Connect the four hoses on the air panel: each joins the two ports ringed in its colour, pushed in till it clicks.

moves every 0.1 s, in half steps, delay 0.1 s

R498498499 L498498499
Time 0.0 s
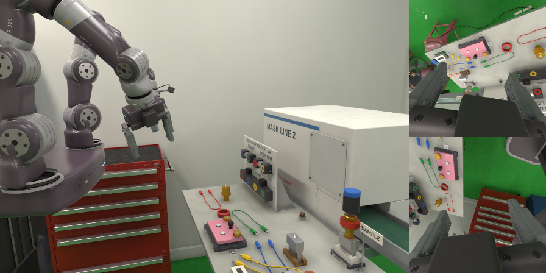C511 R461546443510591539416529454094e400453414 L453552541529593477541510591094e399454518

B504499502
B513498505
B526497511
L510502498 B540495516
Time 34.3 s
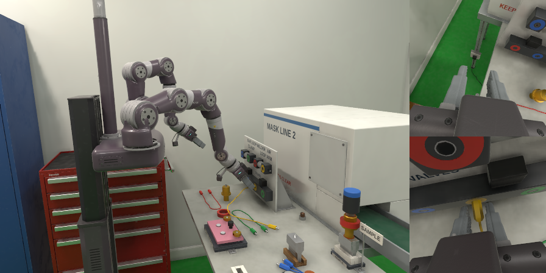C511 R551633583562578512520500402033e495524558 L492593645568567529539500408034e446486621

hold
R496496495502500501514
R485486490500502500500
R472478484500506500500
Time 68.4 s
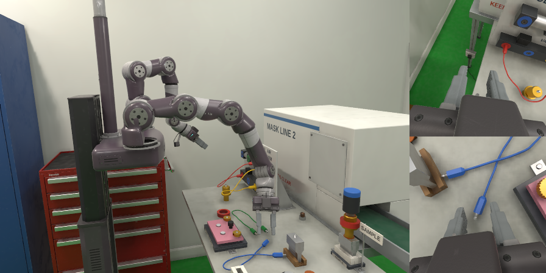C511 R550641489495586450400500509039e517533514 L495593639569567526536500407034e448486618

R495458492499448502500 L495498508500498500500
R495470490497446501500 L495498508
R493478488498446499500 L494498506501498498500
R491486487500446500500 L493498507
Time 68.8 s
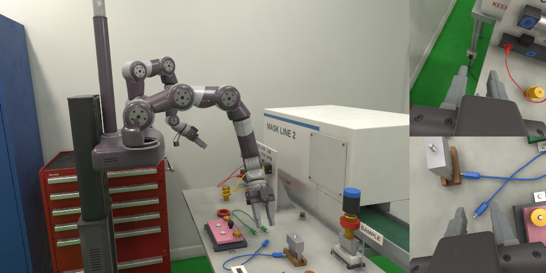C511 R549633488515586451404500472039e515520514 L494593641569567527537500407034e448486619

R491492487500446500500 L492498509500498500500
R491494487500446500500 L494498510
R490494489500444500500 L492500509500498500500
R491496487500444500500 L492498509
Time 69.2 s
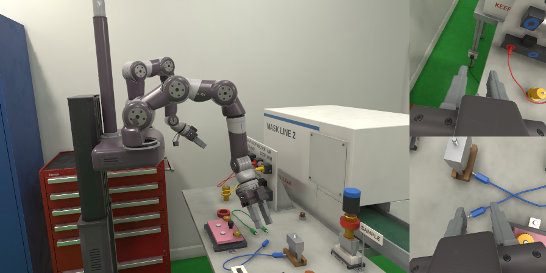C511 R547631485532586460422500437039e512515509 L493593643569567528538500407034e447486620

R491496487501446498500 L492498509500498500500
R490494489501446498500 L494498510
R490494489501444498500 L492498512500498500500
R490494489501444498500 L494498510
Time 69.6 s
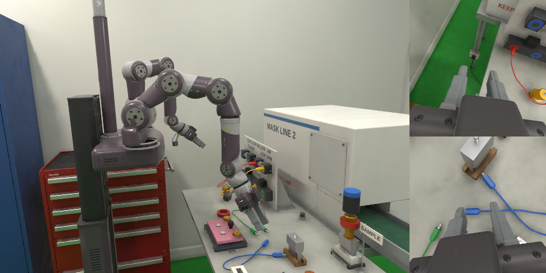C511 R545631483546585475453499412039e509513500 L492593645568567529539500408034e446486622

R490494489501444498500 L493498507500498500500
R488494490501444498500 L493498507
R489496491501446498500 L493498507501498498500
R491500492501446498500 L495498508501498498500
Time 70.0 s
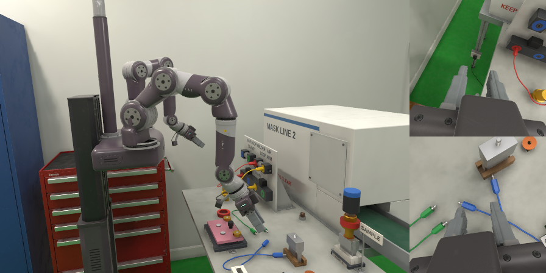C511 R543630480553585495491500400039e505512487 L491593647568567529540500408034e445486623

R496504495501444498500 L496500507500498500500
R499510497501444498500 L494500506
R500516500501446498500 L494498506500498500500
R502522504501450498500 L494498506
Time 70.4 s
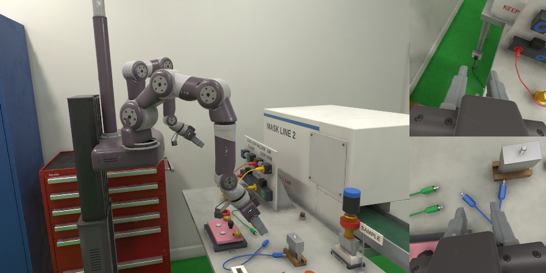C511 R542632478551584516531499405039e503514475 L490593648568567530541500409034e445486624

R503526509503454499500
R505524510503466499500 L497500505
R505520508501476498500 L497500505500498500500
R501510506
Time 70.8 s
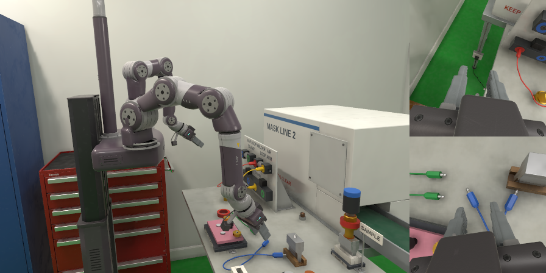C511 R544637480545584531557500418039e505520469 L490593649568567531541500409034e444486624

R499502502500496500500
hold
hold
hold
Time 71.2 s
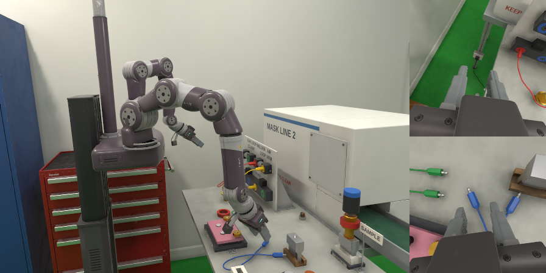C511 R544638480543584532560500420039e505522468 L489593649568567531542500409034e444486624

R499498502
hold
R500498504 L497498498
hold
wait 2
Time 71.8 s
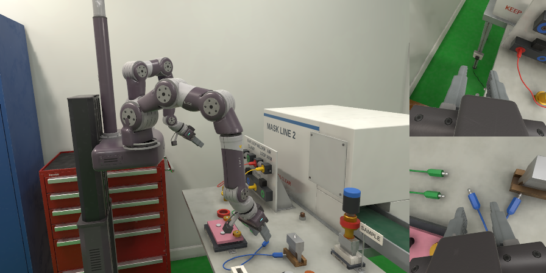C511 R544638481544584532560500420039e505522469 L489593649568567531542500409034e444486624

R501504503501490498495
R503514509502480497500
R509526515502472497500
R511534519503468495500
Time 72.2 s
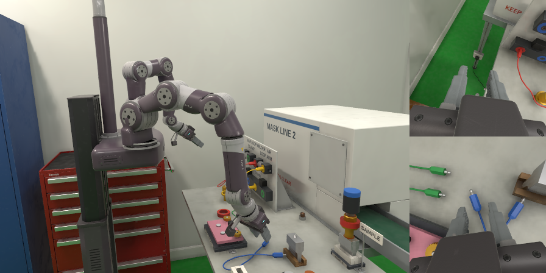C511 R545640481542583536565500424034e506524468 L489593649568567531542500409034e444486624

R509532515504474498500
R504526512503484499500
R502516508
R500510504499498497466
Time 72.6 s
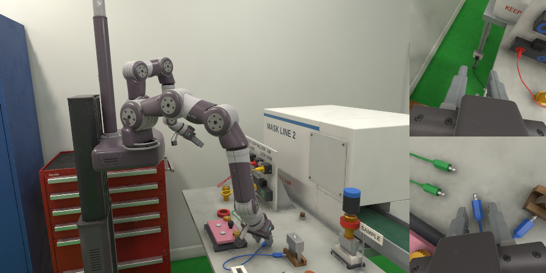C511 R547647485535582545578501438034e508533468 L490593649568567531542500409034e444486624

hold
hold
hold
R500496500
R500478500
